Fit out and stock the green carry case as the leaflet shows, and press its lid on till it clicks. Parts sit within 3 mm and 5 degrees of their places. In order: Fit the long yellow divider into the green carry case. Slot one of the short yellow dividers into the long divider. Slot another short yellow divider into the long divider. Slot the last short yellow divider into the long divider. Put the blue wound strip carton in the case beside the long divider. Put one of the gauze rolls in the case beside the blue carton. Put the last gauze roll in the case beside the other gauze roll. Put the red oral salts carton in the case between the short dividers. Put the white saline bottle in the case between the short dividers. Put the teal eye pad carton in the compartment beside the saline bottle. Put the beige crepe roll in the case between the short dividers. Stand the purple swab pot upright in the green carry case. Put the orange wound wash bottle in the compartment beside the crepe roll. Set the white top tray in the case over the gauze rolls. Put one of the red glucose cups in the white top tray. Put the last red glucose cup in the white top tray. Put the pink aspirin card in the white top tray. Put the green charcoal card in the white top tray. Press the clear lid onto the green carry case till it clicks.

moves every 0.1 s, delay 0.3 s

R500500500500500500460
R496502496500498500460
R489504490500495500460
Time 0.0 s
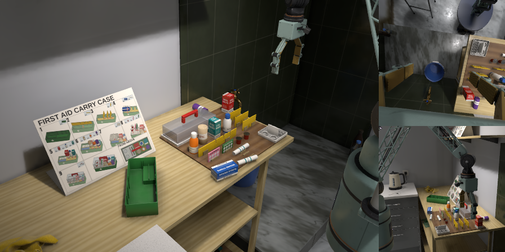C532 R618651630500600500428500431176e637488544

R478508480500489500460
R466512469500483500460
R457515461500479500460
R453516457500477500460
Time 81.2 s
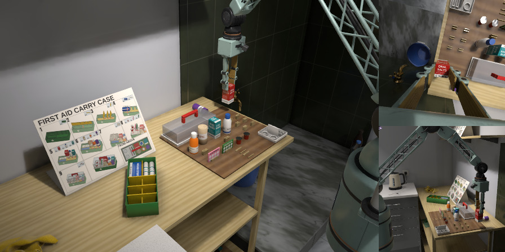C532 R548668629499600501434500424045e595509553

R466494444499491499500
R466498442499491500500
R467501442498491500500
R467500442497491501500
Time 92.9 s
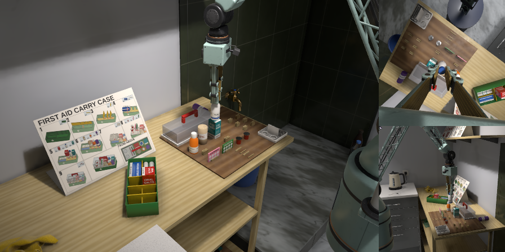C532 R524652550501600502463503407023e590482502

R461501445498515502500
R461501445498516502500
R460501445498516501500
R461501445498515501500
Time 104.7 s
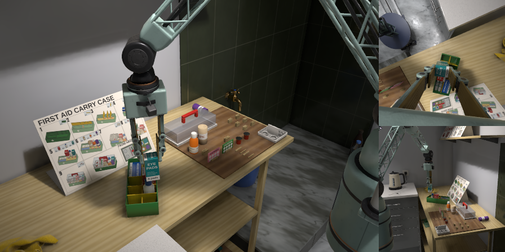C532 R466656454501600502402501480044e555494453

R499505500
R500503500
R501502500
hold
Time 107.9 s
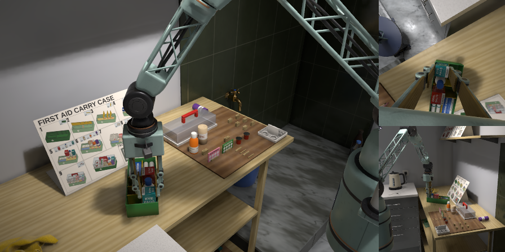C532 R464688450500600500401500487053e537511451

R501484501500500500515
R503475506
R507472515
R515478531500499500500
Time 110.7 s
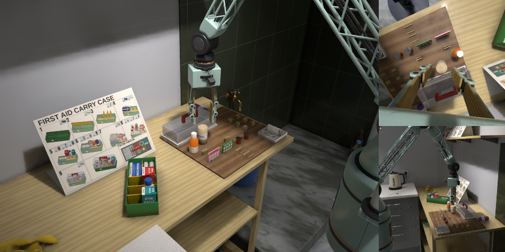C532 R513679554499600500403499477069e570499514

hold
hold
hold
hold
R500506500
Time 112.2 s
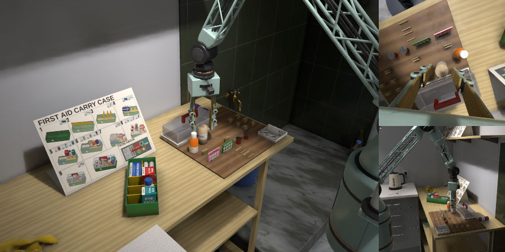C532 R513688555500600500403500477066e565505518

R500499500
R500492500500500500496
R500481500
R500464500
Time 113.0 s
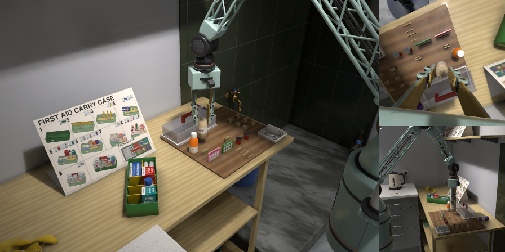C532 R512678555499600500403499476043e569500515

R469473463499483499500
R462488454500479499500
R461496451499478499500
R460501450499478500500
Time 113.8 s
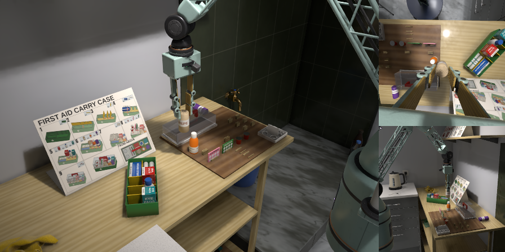C532 R490655525502600501423502436042e569490492

R459500450499477501500
R459501450499478501500
R460501450498478502500
R461502452498478502500
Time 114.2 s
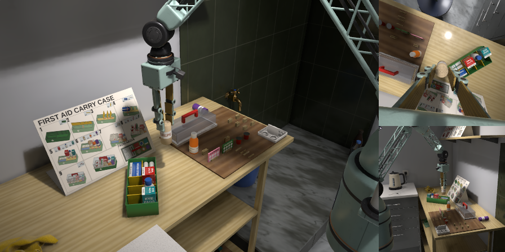C532 R473655504501600501448502414042e560494480

R464503455498479501500
R469506462499483501500
R476508471499487502500
R486510482498492502500
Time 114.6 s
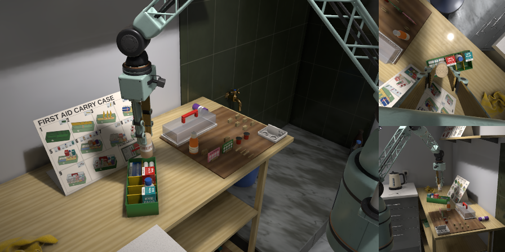C532 R457656483501600501479501402042e550500469

R494510492
R498509499
R500505501
R501503500500500501500
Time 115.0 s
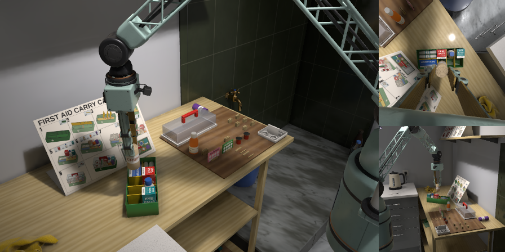C532 R449659472501600501495501400042e543505462

hold
R500500500
hold
hold
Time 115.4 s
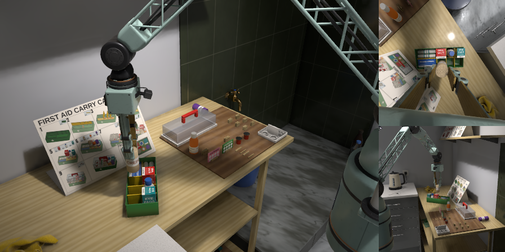C532 R449661472500600500495500400042e543506463

hold
hold
R500507500
R500516501
R500524501
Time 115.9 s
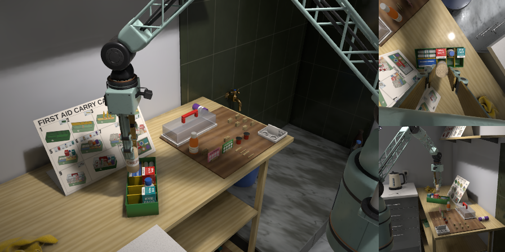C532 R448661472500600500495500400042e543506463

R501527500
R501525500
R500522500
R500520500
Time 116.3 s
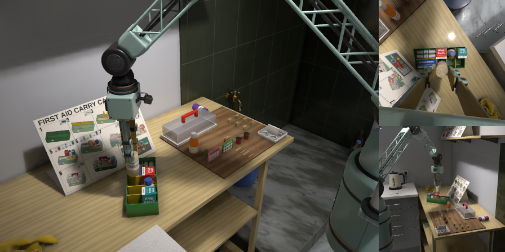C532 R448667472500600500495500400042e540509463

R500522500
R500524500
R500525500
R500520500
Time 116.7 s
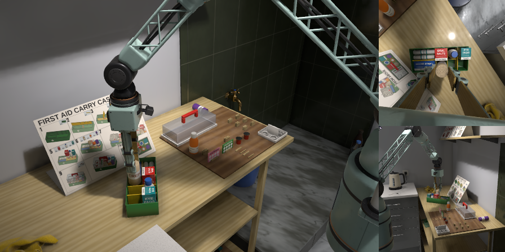C532 R448677472500600500495500400042e536514463

R500513500
hold
hold
hold
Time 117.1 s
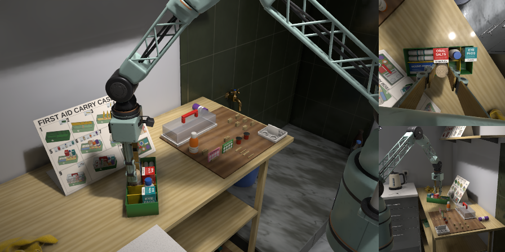C532 R448687472500600500495500400042e531519464

R500500500
R500501500500500500510
hold
hold
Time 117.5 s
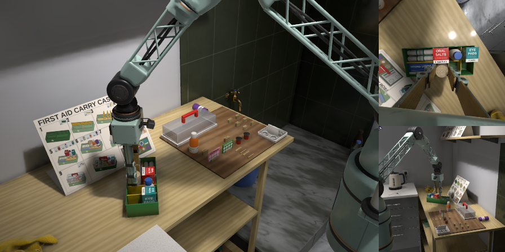C532 R449688472500600500495500400042e531520464

hold
R500499500
R500492500
R501483501500500500511
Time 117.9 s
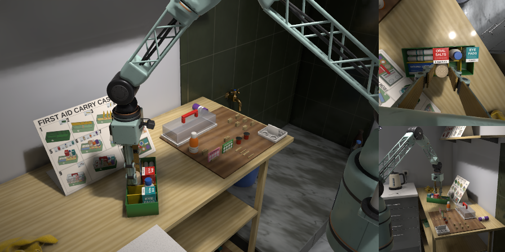C532 R448689472500600500495500400053e531520464

R503472506
R506467514500502499500
R512472530500504499500
R519482545500506499500
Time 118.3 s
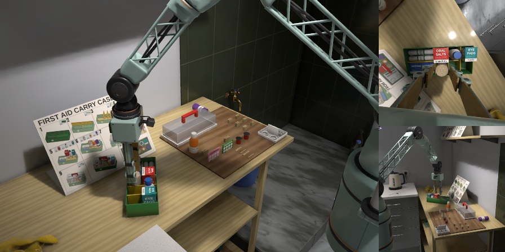C532 R448686472500600500495500400056e532518464

R524492555499508499500
R524497557500508500500
R524500558500508500500
R525500558501508499500
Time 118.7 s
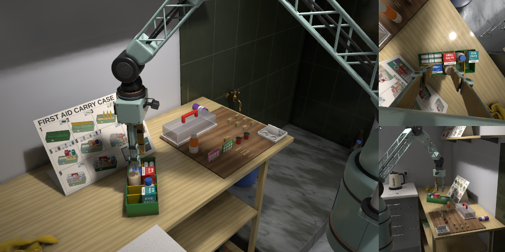C532 R454674484500600500490500401064e540510470

R525500558501508499500
R525501557501508499500
R525500558501508499500
R524500557501508499500
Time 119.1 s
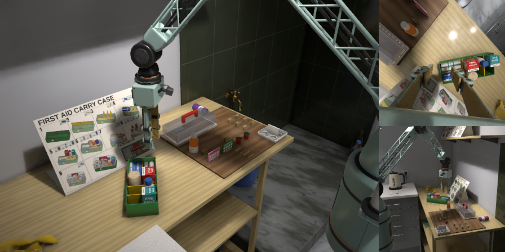C532 R464673509499600499478499403064e546507485

R524500557502508499500
R525500558502508499500
R525500558502508499500
R525500558502508499500
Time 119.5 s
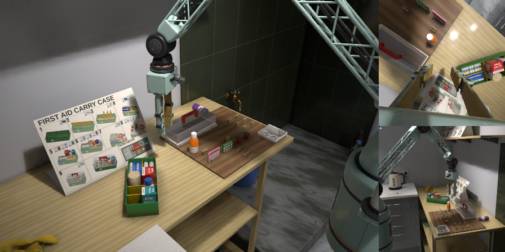C532 R473673530499600498468498405064e552507500

R524501558502508499500
R524501557501508499500
R525501558501508500500
R525500558502508500500
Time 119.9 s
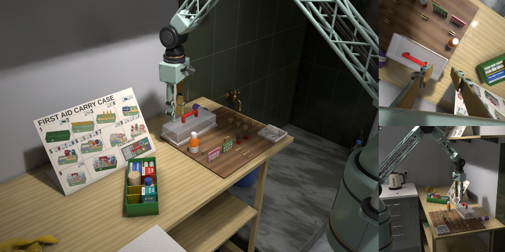C532 R483673555500600499457499410064e558508514

R524500557502508500500
R524500557502508499500
R525500558502508499500
R524501558502508500500
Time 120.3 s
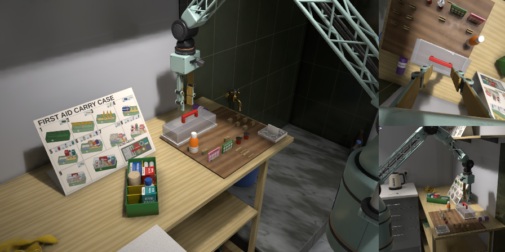C532 R495673583499600498445498417064e564512528

R524506557502508500500
R523512553502507499500
R518524542502506499500
R512536531502504500500
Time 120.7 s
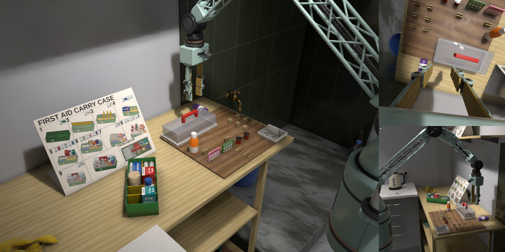C532 R505673608500600498435499424064e570517542

R507541517502502500500
R503536507
R500525501
R499516500
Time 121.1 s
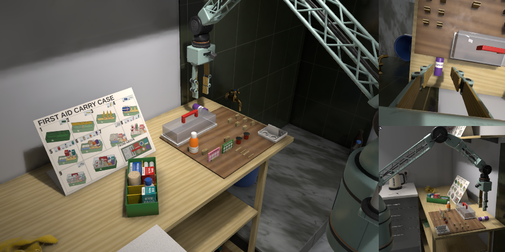C532 R512682627500600498429499430064e573528555

R499507499
R499504499
R499503500
R500502500
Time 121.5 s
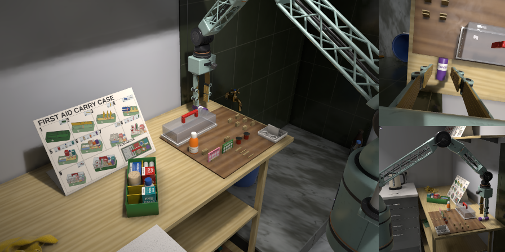C532 R513694629500600499428499430064e571535559

hold
R500500499
R500501499500501500500
hold
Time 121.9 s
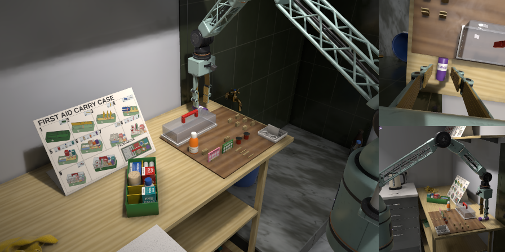C532 R513696629500600500429500430064e570535559

R500500500
hold
hold
hold
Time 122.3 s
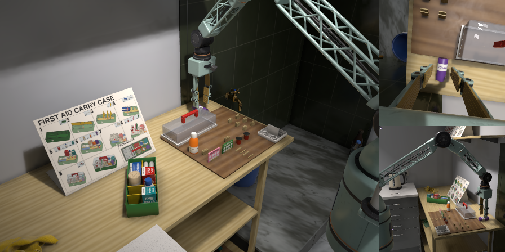C532 R513696629500600500428500431064e570535559

R499505500500499500500
R498511500
R498518501
R499519501
R499515500
R499509500501500500471
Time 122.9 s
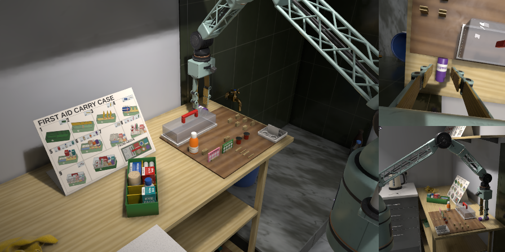C532 R513699629500600500429500430064e569537559

R500504500
hold
hold
hold
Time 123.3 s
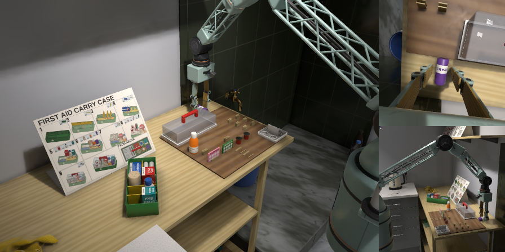C532 R512704629501600500429500430064e568541561

R500501500
R500500500
R500493500500500500496
R501485499500501500500
R503481498500506500500
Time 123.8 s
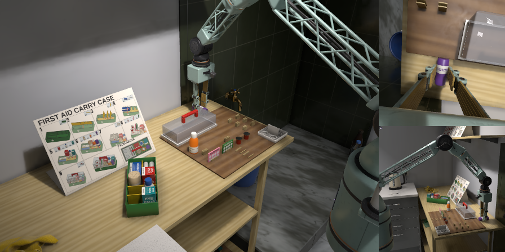C532 R512704629500600500429501430038e568541561

R507484496499513500500
R512489493499524500500
R517493491499533500500
R519496489499537500500
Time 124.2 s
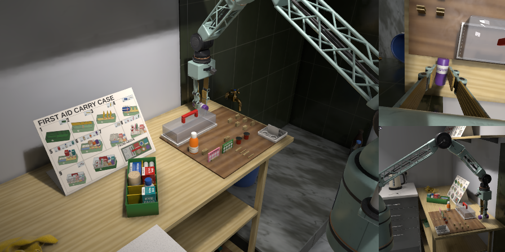C532 R513699628500600501424501435038e569537559

R520497489499538500500
R519498489499539499500
R519498489499538499500
R518499489499536499500
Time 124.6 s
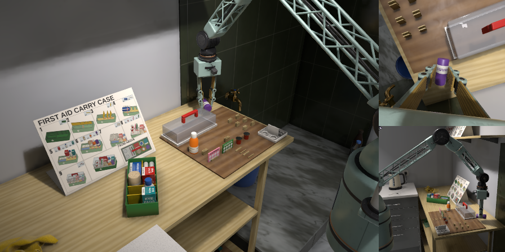C532 R520696624499600500402499479038e573530557

R517500490499534499500
R514501492499528499500
R511505495500521499500
R507508497500512499500
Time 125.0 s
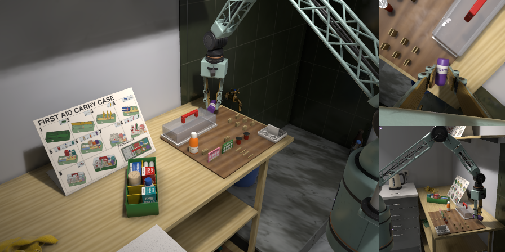C532 R528695620499600500406499534038e577525556

R503509498500505499500
R501507499
R500505500500501500500
R500502500
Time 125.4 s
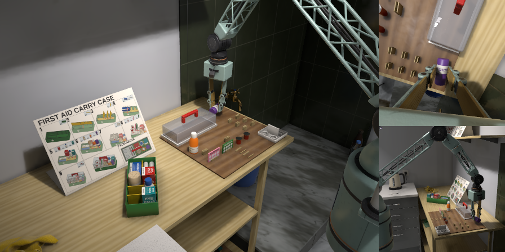C532 R532697618500600500418500557038e579524556

hold
R500500500
hold
hold
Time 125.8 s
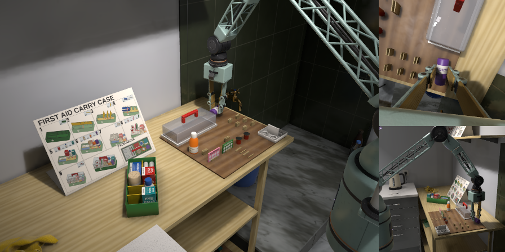C532 R533700618500600500419500559038e578525557

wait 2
R500504500
R500507500
R500508500
R500505500
R500503500
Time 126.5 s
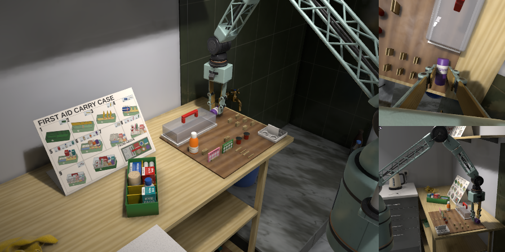C532 R533700618500600500419500559038e578525557

hold
hold
R501502500500500500516
hold
hold
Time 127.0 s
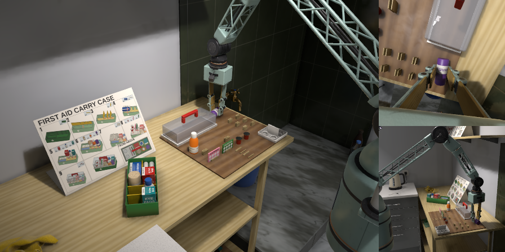C532 R533702618500600500419500559038e578527558

hold
R500495500
R500487500
R500478500500498500510
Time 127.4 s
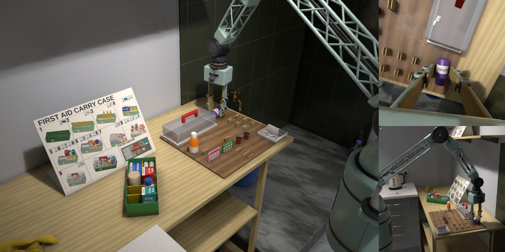C532 R533703618500600500419500559054e578527558

R500473501501494499500
R502476503503486498500
R504483505505477497500
R505491507507470497500
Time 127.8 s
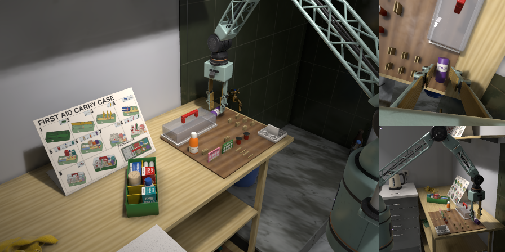C532 R533696618500600501418500557054e579524556

R504496508508466497500
R505498507509464498500
R505499507510463499500
R505500507510466501500
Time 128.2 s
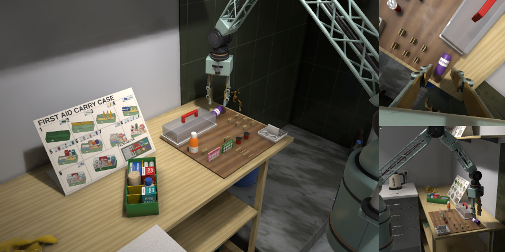C532 R535690620501600509403499524064e581518551

R504500506508472502500
R504499505506476502500
R503500504505480502500
R502501503503485502500
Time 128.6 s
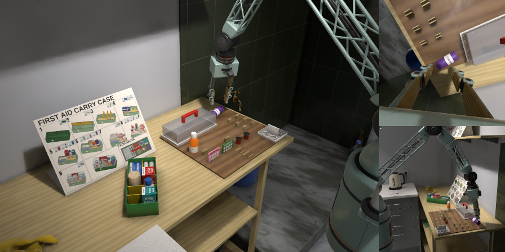C532 R536690623493597521404500472064e584513549

R502500502502490502500
R502499503502492501500
R501500502502492501500
R501501501501491502500
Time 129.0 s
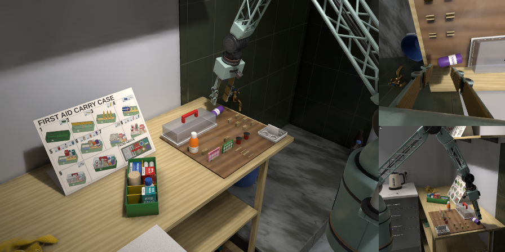C532 R537690625485596525414500448064e588511550

R501500502501491502500
R501499502502491502500
R501500502502491501500
R502500502501491501500
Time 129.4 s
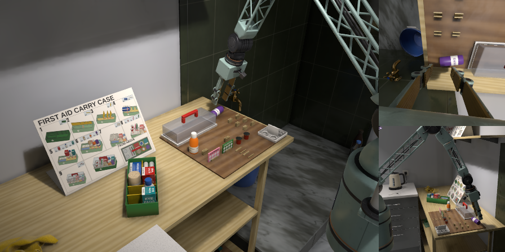C532 R538690626479595525423500436064e591511551

R501500502501491502500
R501499502501492502500
R501499502501492502500
R501500502501491502500
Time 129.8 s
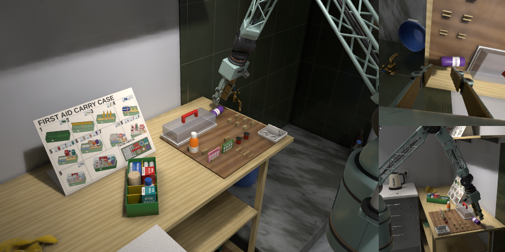C532 R539690626475594524432500427064e593511553

R501500502501491502500
R501500502501491502500
R501500502501492502500
R502500502501489503500
